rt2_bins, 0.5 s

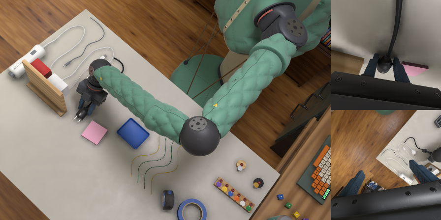R 629 -130 449, 0 0 -100, 0 100 0, 110. L 814 253 21, 37 35 -86, -69 73 0, 35. Camera 841 799 1388, -24 -33 -92, -96 24 16

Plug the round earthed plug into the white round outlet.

0 128 128 128 128 128 128 0 108 101 154 126 128 123 255
